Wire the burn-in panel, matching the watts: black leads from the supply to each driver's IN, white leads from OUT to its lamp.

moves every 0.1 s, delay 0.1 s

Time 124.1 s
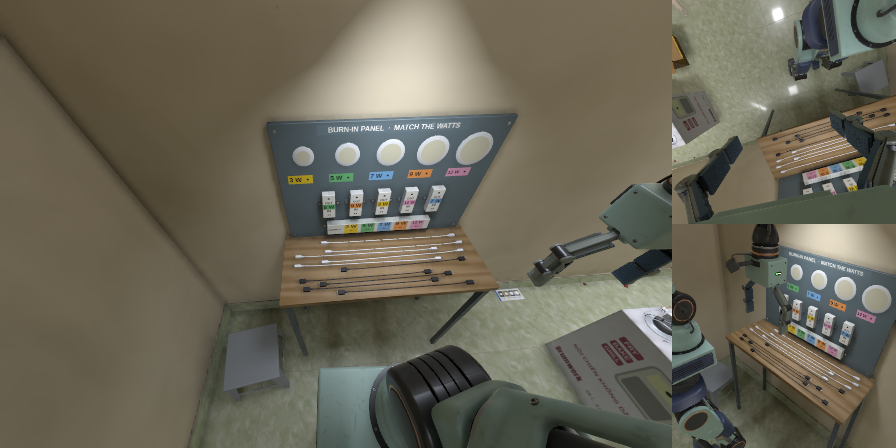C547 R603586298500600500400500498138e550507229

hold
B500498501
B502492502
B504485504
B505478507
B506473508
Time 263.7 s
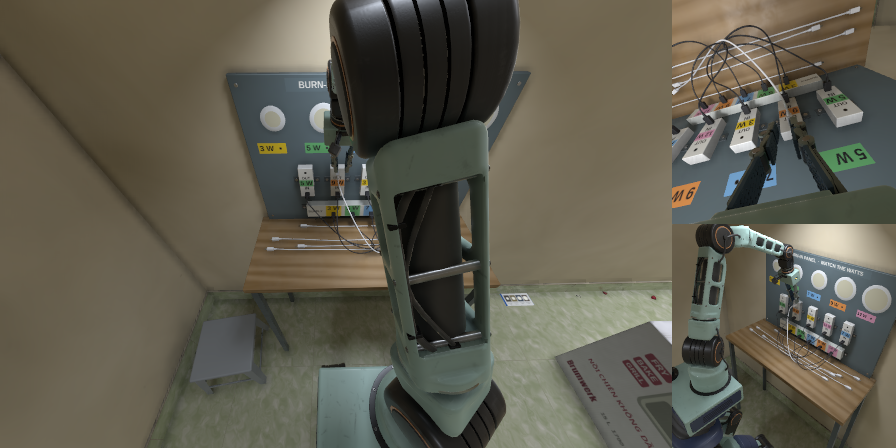C547 R508594403501593537400500502021e513510292

R547489495498510500504
R549493495498510500500
R549496494498509500500
R548501493499508500500
R546507493499508500500
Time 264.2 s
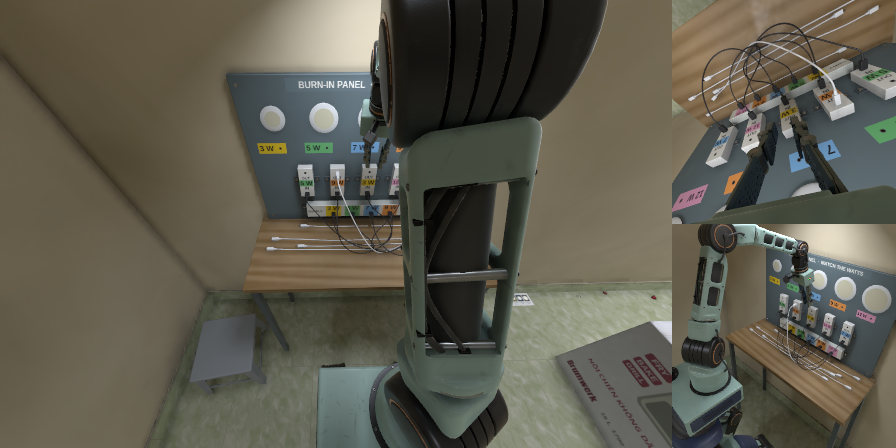C547 R532590400506594533402500518025e518508291

R545512493499507500500
R546517492499507500500e505502507
R544519492499506500500
R542522491499506500500
R544523491499506500500
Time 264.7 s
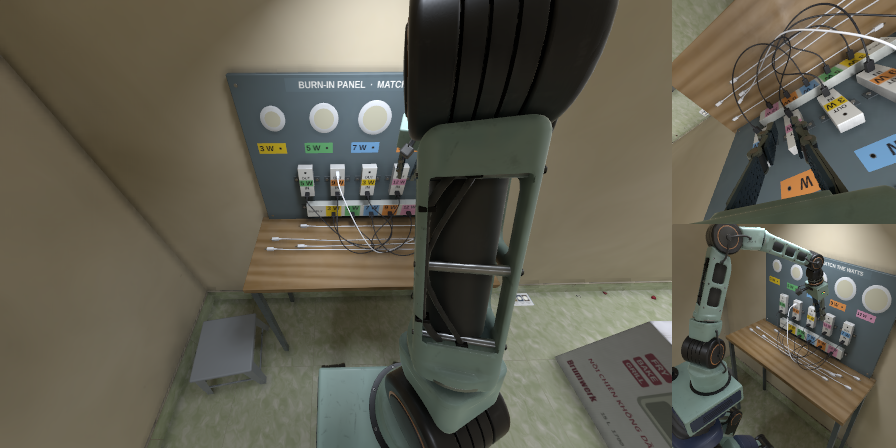C547 R557599396509595531405499530025e523509294

R544524491499506500500
R543524492500506500500
R542524491500506499500
R543524491499506499500
R542524492499506500500
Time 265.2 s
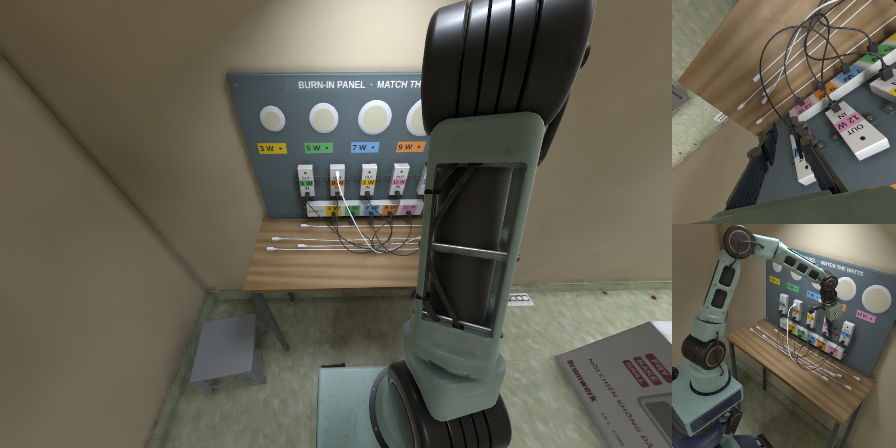C547 R581612391512595528409500541025e529512301

R538525493500507500500
R533525495501509499500
R528526497500510499500
R522527500501512499500
R518528502502514498500
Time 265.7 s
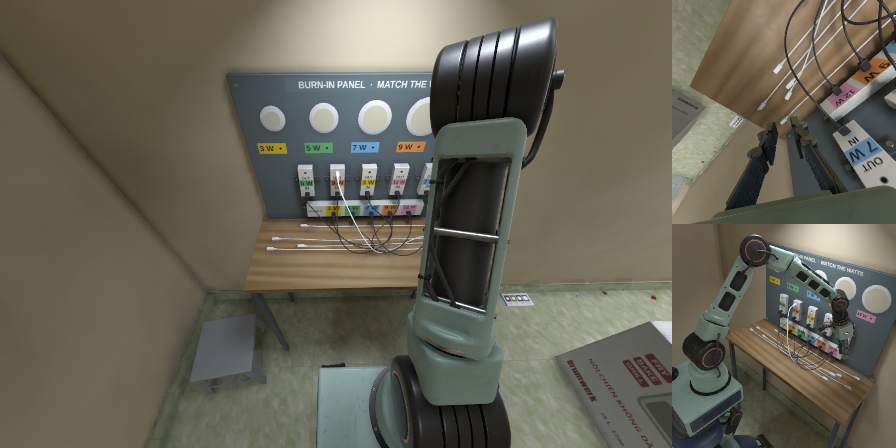C547 R600627388517595525417500555025e536518311

R512529504501515498500
R507530507502516498500e488522525
R503530508502516497500e484523524
R500529508502515497500e485524522
R495527510502513498500
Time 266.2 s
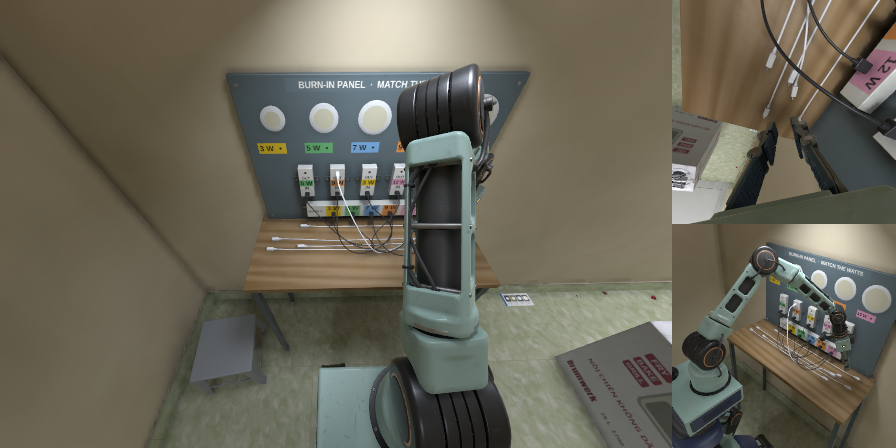C547 R605644392528593521438501579025e531531325

R488526511501509499500
R484520511501505499500
R484513509
R488508506
hold
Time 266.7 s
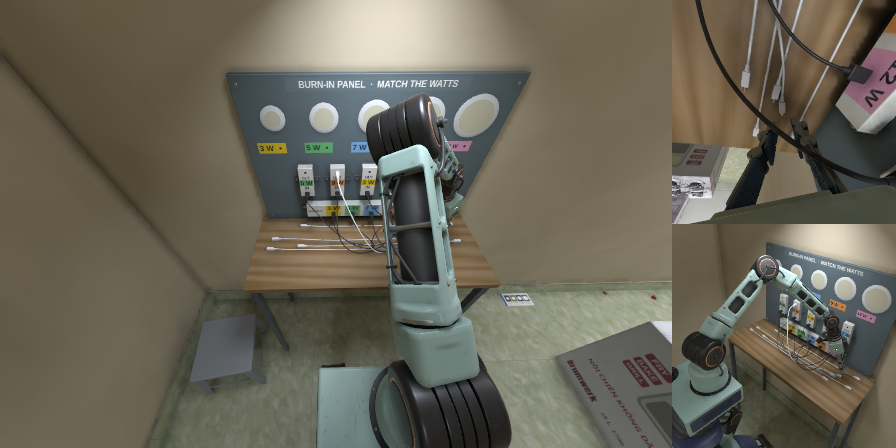C547 R598654397532593520446500584025e525539331

hold
R500500500
hold
hold
R499505498500497500500
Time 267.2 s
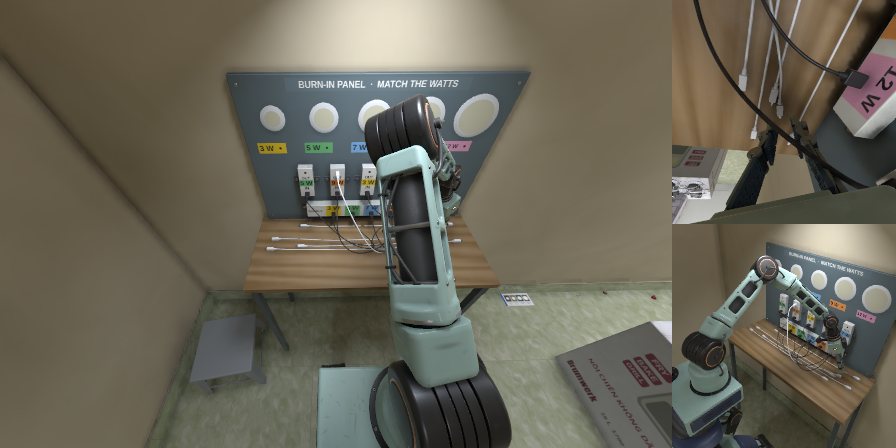C547 R597654397531593520446500584025e525539331

R498510497500493500500
R498516495500490500500
R497518496500489500500
R498517497500493500500
R499514499
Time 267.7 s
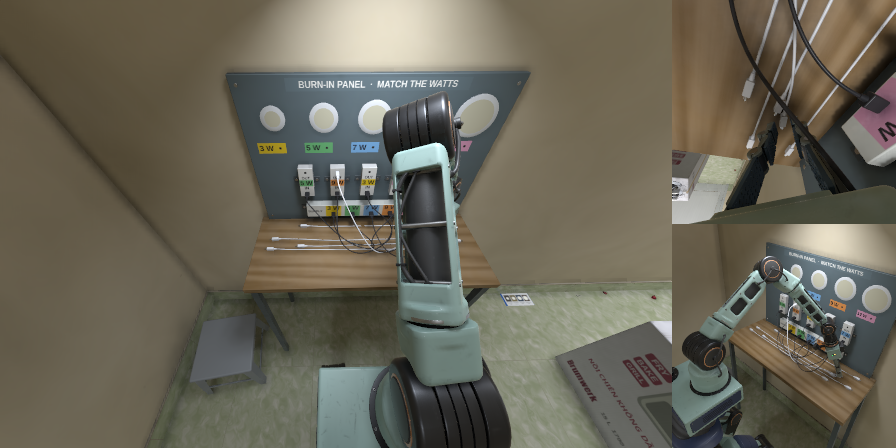C547 R596661395528593524434500575025e530538331

R500509499
hold
hold
R499500500500500500475
hold
hold
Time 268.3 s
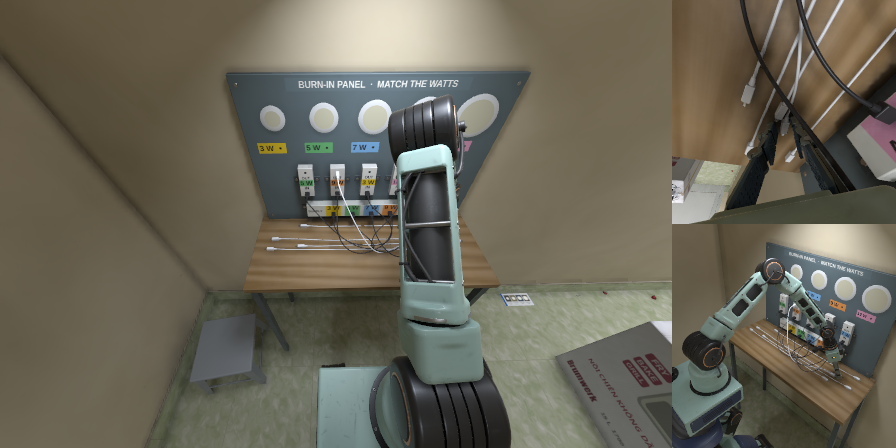C547 R596664395528593525434500575025e533539332

hold
hold
hold
hold
hold
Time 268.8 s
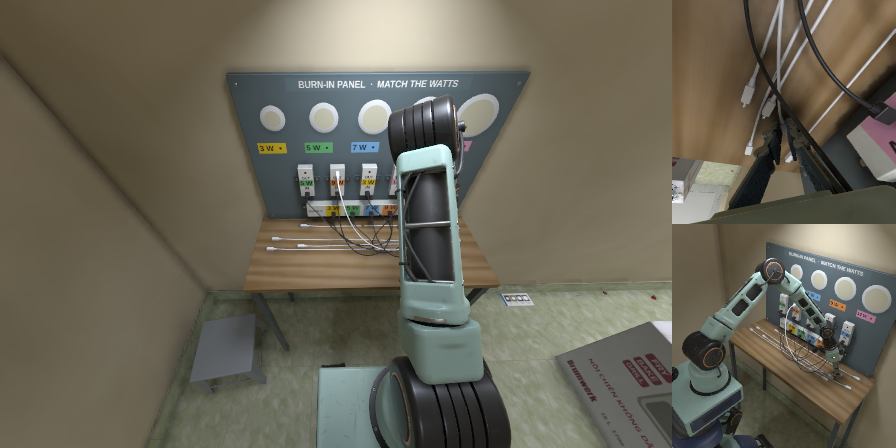C547 R596664395528593525434500575011e532539332

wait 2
R503493499
R506486496500499500500
R507481489499497501500
R507480480497493502500
R503482469495489503500
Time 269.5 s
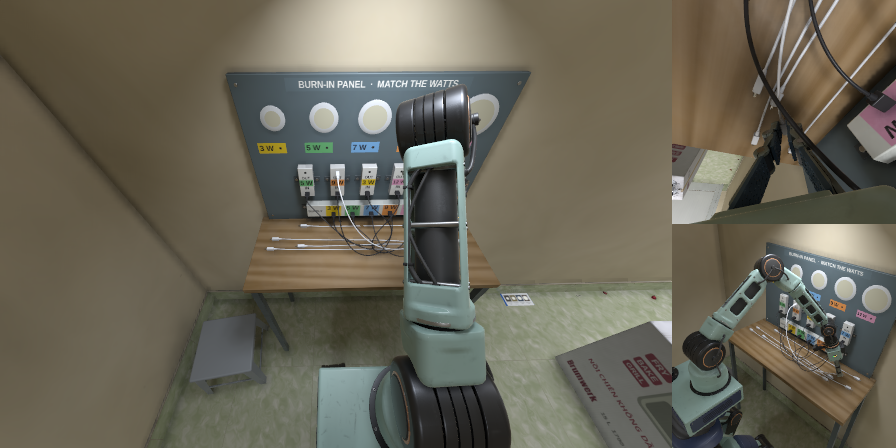C547 R599658392526593525431500573011e534535328

R500486461494486504500
R499487458494484504500
R499487458493484504500
R498486459493484504500
R496485461494484504500e508482474
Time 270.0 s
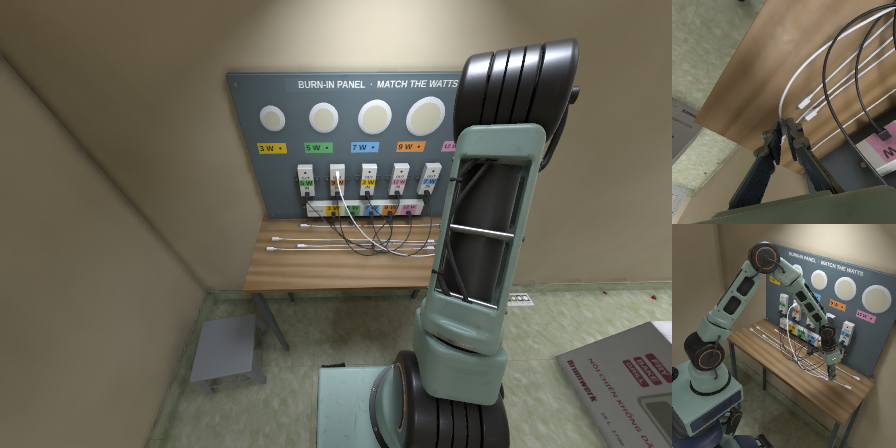C547 R598650370514597520414502551011e544521314

R493482467497484503500e504482473
R490478474499485502500
R485473483502485501500
R481468491505485500500
R477464499507487499500
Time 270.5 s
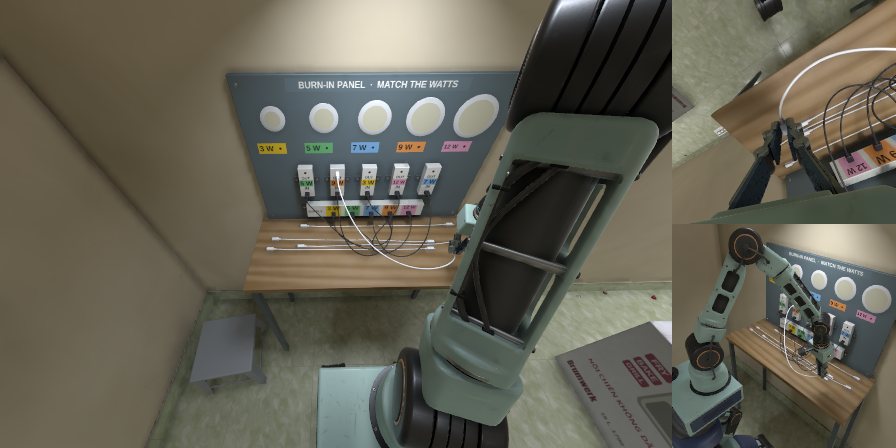C547 R593638356505597522403499523011e546510296

R474461506509488499500
R475461511509490499500
R477463516507493500500
R479465522505496500500
R481467526504500500500
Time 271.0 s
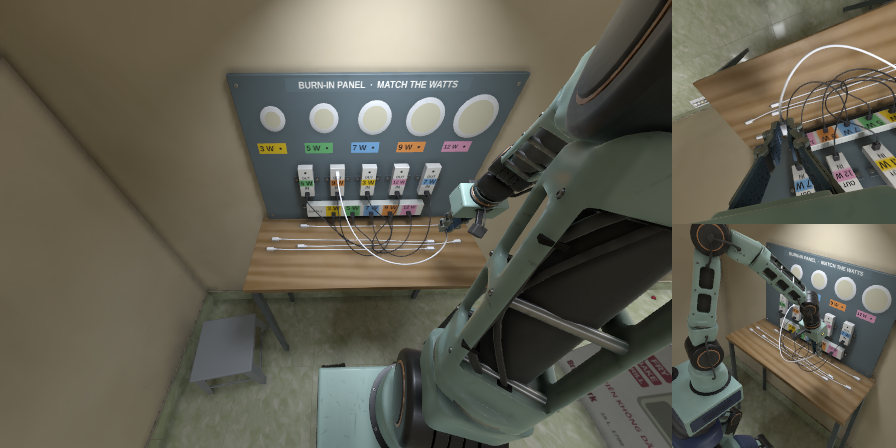C547 R578615362501593538400500504011e539502273

R482469532503504500500
R485472536502506500500
R487472539501505500500
R489473537500502500500
R492475536500499500500
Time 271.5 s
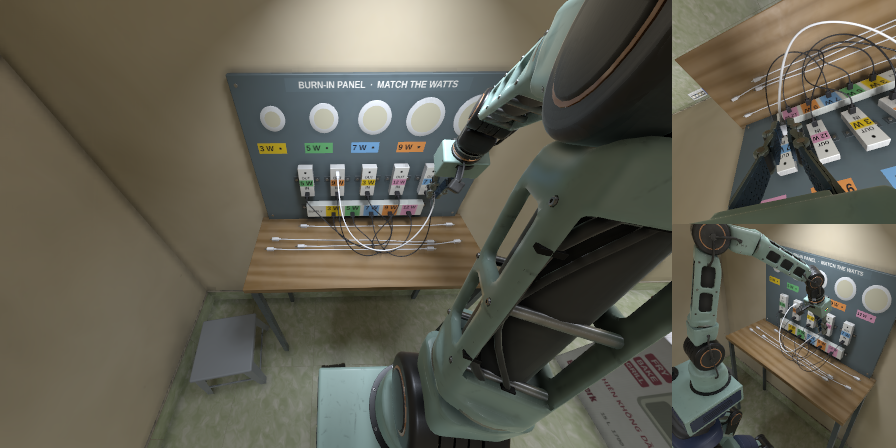C547 R571600380505592540401500511011e537502276

R494477536500496500500
R496477536499493500500
R497478536499492500500
R498483533499493500500
R498488530500495500500
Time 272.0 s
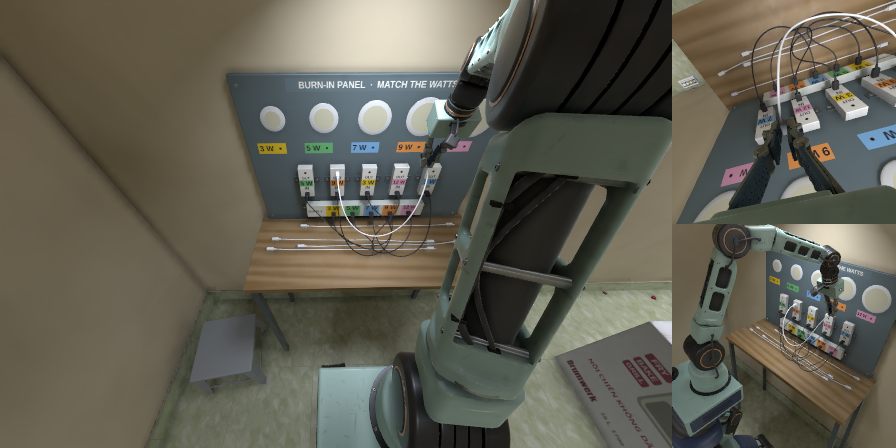C547 R568587399501593537400500501011e538507290

R499493523500497500500
R500498515
R500500507
hold
hold
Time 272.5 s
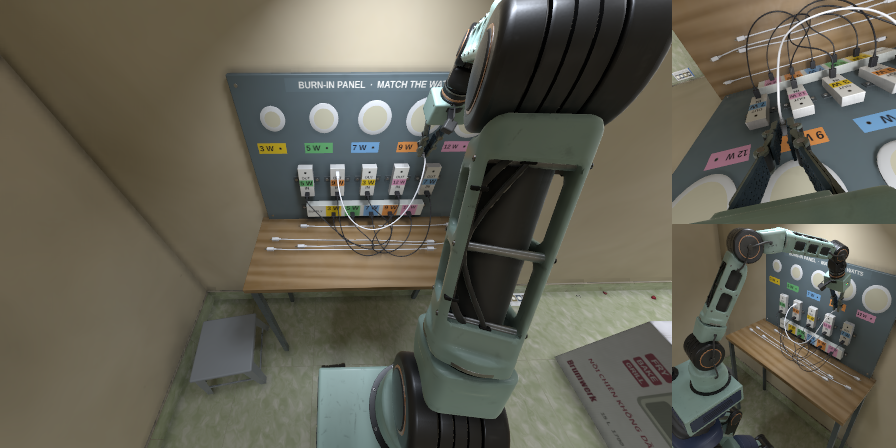C547 R568585408499593537400500498011e539511300

hold
hold
R500500501
R501500504
R501499507
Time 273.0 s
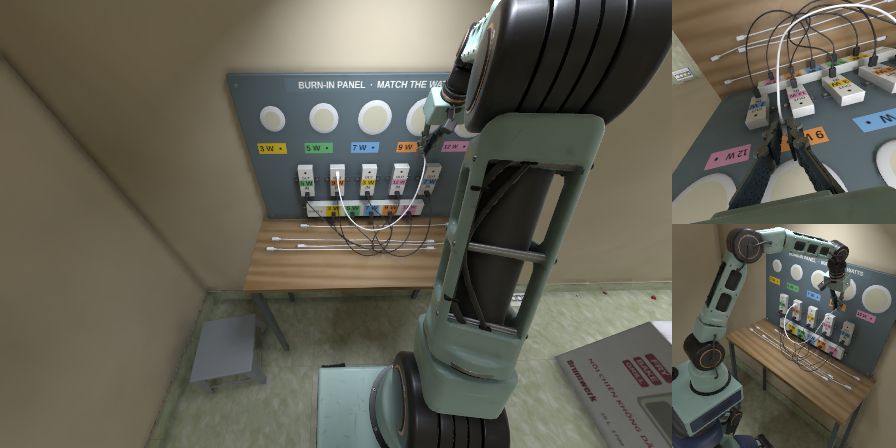C547 R568585409499593537400500498011e539511300

R501499509
R500500509
R500501510
R500500509
R500500506
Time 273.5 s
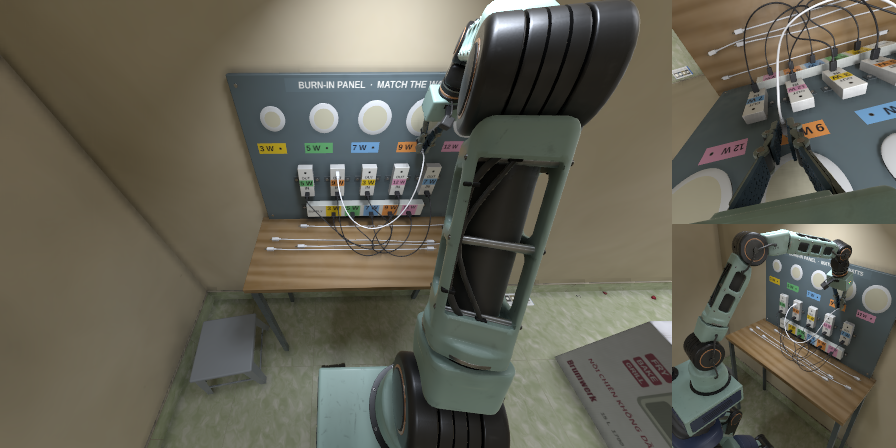C547 R568585414499593536400500498011e540514305

hold
hold
R500500506
R500500509
R500500511502500500500
R500500513
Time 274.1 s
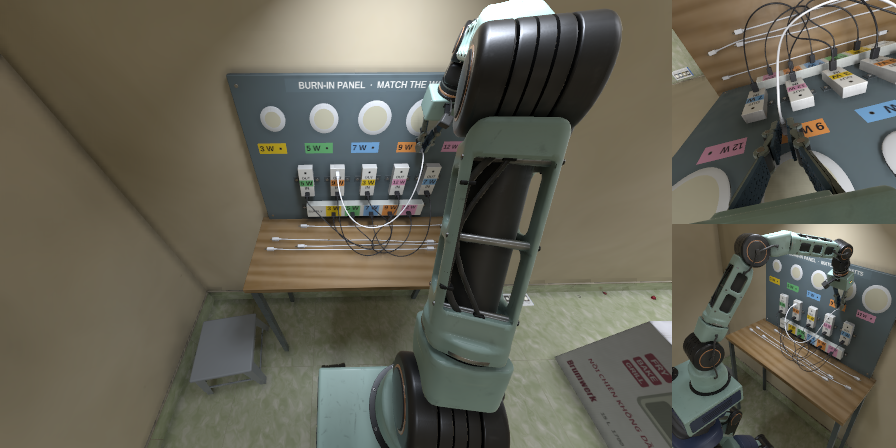C547 R568585415499594535400500498011e540515307

hold
R500500509
hold
R500500508
R500500502
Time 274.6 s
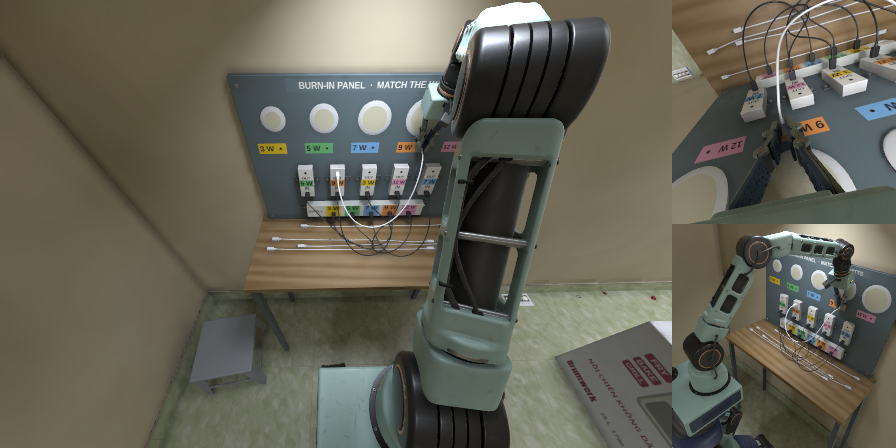C547 R568585416499594535400500497011e541516309

R500500496
R500500495
hold
hold
R500499496499500500510
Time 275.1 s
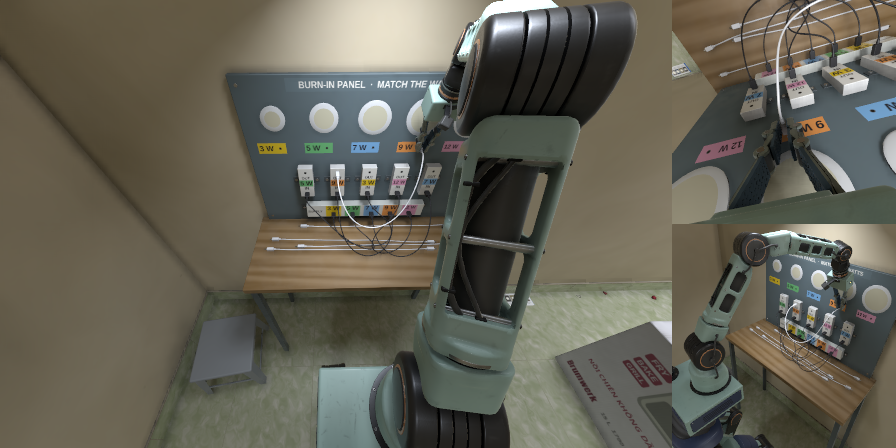C547 R568585415499592538400500498011e540514305

hold
R500499498499500500500
hold
R500499499
R500491496
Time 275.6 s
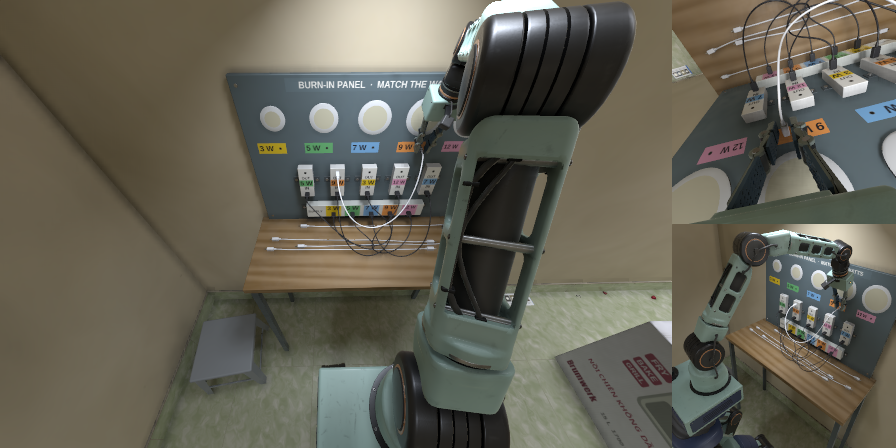C547 R568585414499593537400500498021e540514305

R501484493
R504481490499503500500
R509482488498508500500
R514489487498512501500
R518496486497515501500
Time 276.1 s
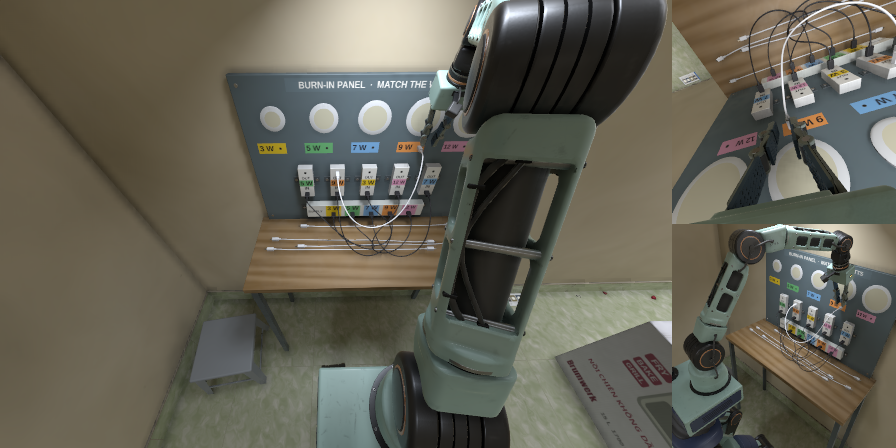C547 R571577409502593536400500506021e539512302

R520503487497516500500
R520508487498517500500
R520514486499517500500
R520519486500517499500
R519525486501517498500
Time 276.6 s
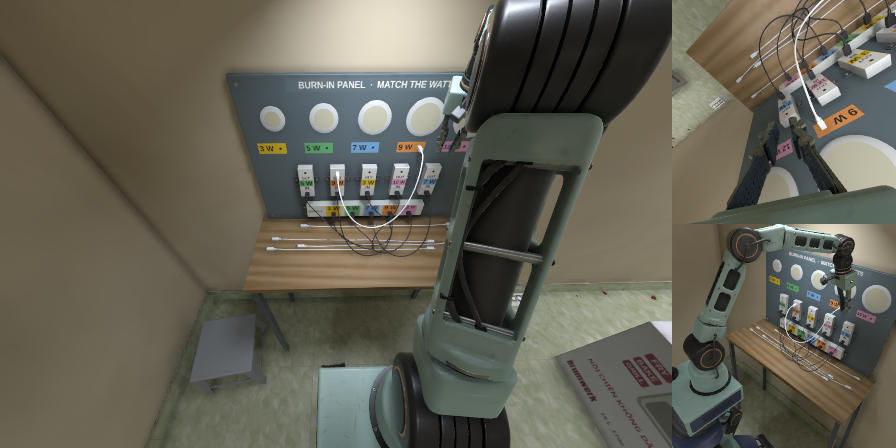C547 R582581401512594531407500536021e539511300

R518529486502517498500
R519532485502517498500
R519534486502517498500
R518537488502517499500
R518538490501517499500
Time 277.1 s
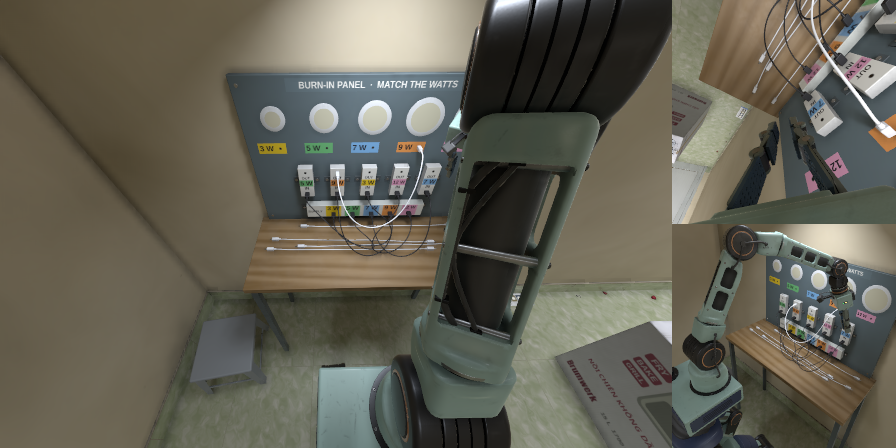C547 R592598394524593528424500565021e536510298

R519539491501517499500
R518540493501517499500e494514523
R518541495500517500500e494518528
R518542496499517500500
R519543496500518500500
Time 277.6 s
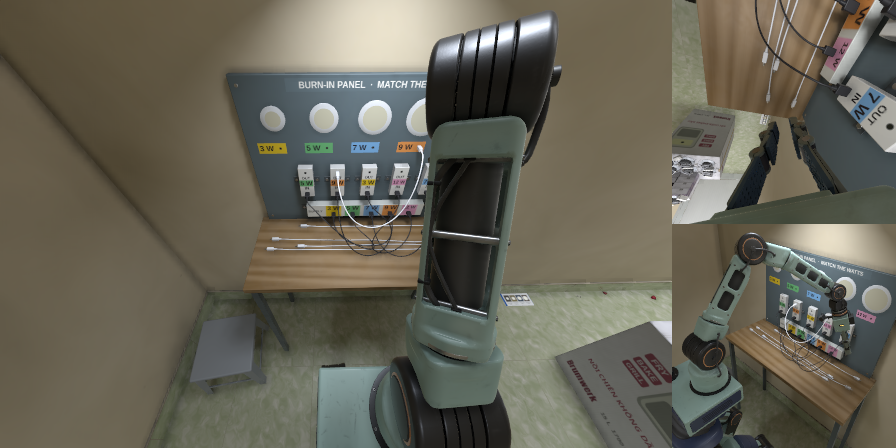C547 R603623389534592518452500588021e534519313

R518542497500517500500
R517542497500516501500
R517540497500516501500
R516536497500515500500
R515533498500514499500
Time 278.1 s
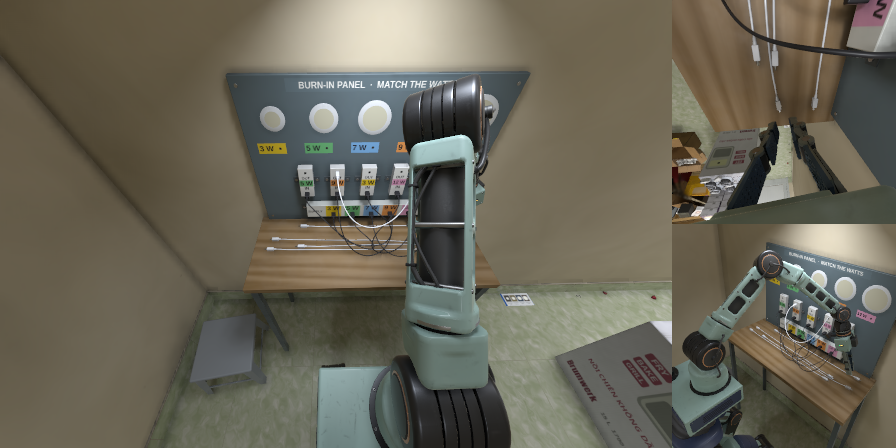C547 R612644388536593507479500598021e536532326

R512527498500511500500
R508520498500507500500
R504509499501503500500
R501502500
hold
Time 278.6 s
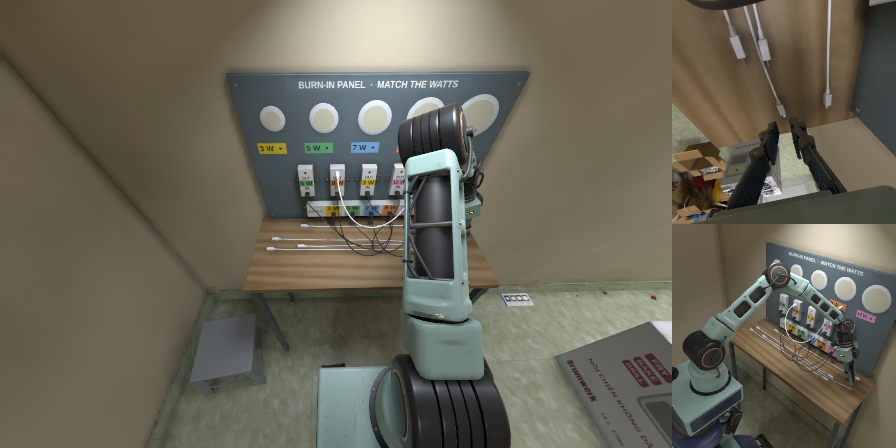C547 R617654387537593502494500600021e538542334

hold
R504503501500499500494
R509507501500498500486
R515512502500497500500
R517514502500497500486
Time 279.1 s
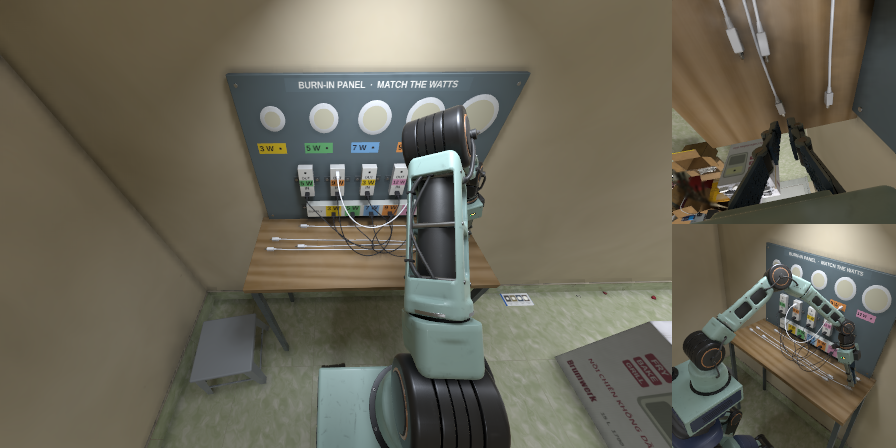C547 R619657388537593503492500600009e540543334

R513515502500498500500
R507515501
R503511501500499499500
R501508500500499500524
R499504500
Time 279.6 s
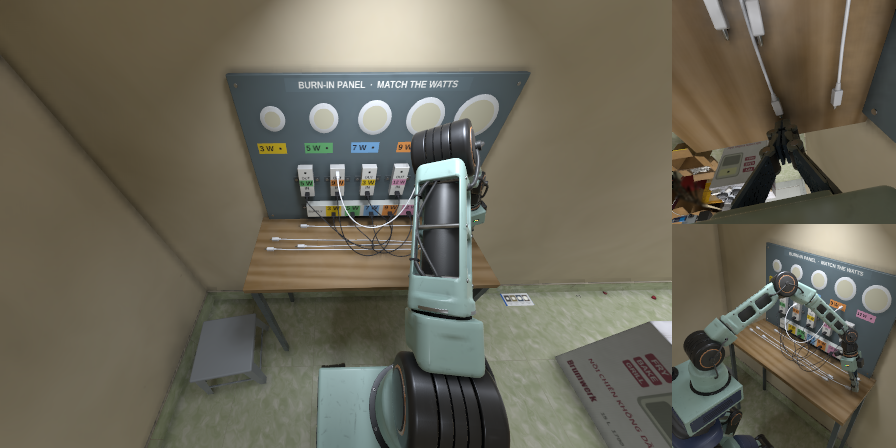C547 R625664388537593504489501599000e545549337

hold
hold
hold
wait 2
R497500499
R493500499
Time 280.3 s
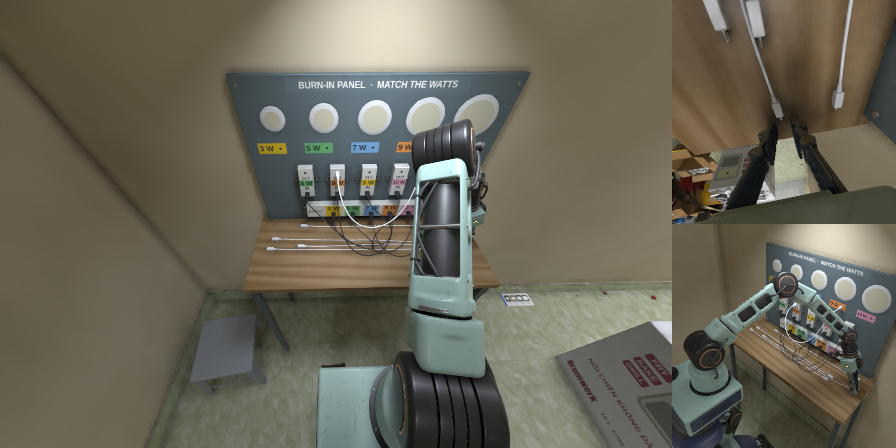C547 R624665388537593504489500599024e546549337

R489500499
R487500499
R485500499
R486500499
R488500498
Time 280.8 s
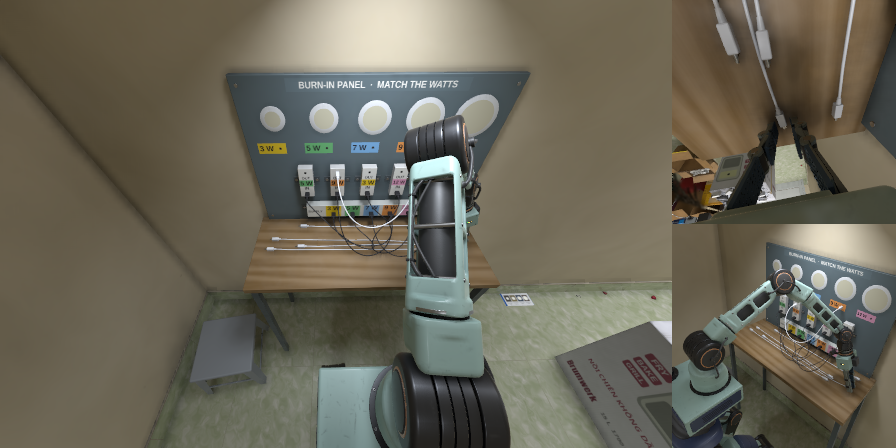C547 R618665388537593504489500599024e541547336

R492500499
R496500499
hold
hold
R500500501500500500476
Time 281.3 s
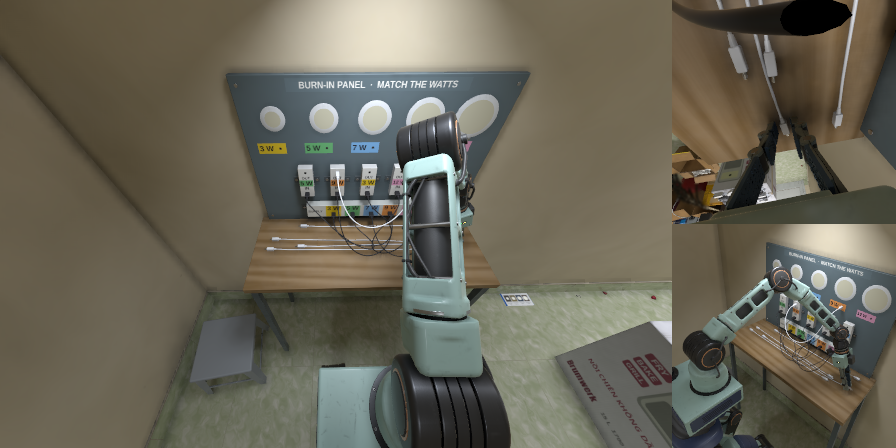C547 R615665387537593504489500599024e538546336

hold
R500500500
hold
hold
hold
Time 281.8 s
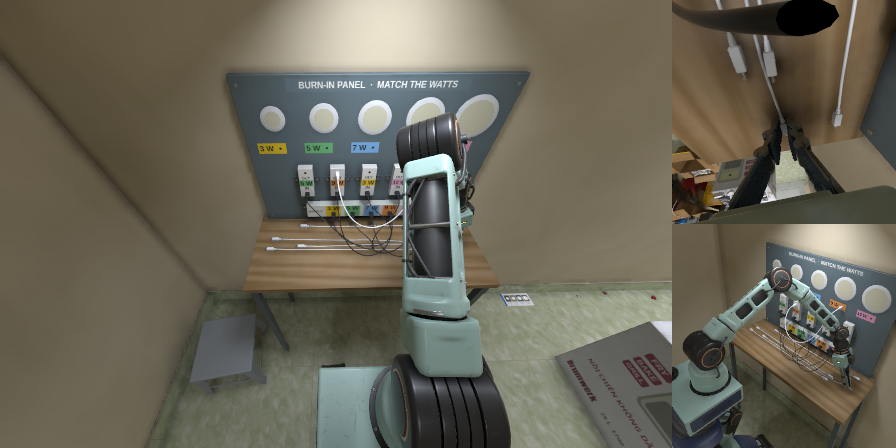C547 R614665387537593504489500599011e538546336

hold
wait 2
Re493504502
Re489506504
R499497499
R498490498
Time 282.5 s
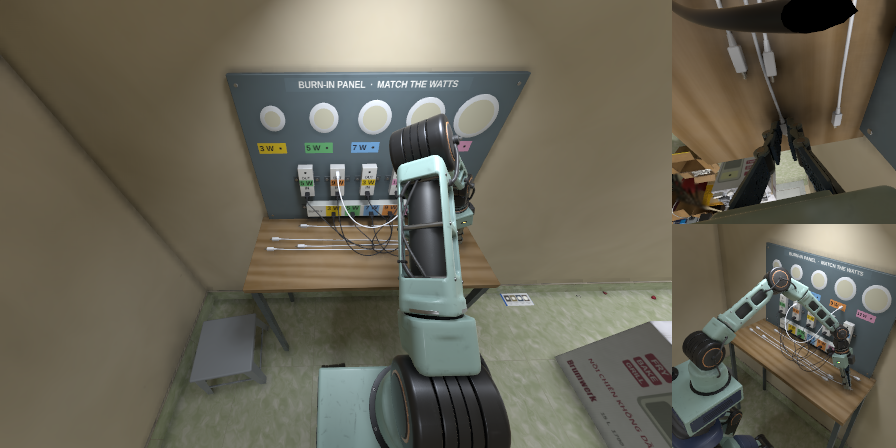C547 R614665387537593504489500599011e536548337

R494483494500499500500
R486479486500496501500
R478479477499492501500
R471482470499488502500
R467485467498487503500
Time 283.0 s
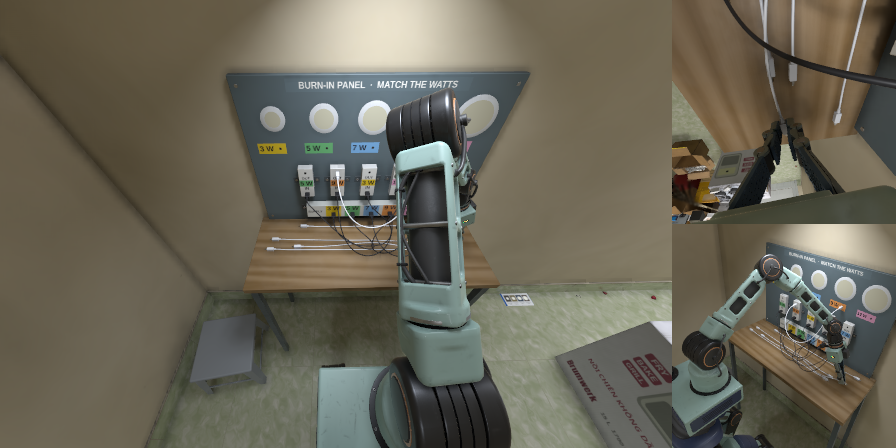C547 R607655379536593507480500598011e532537330

R466485465498487503500
R465485467498486503500
R464484470498485503500
R463482475498485503500
R461480482498485502500
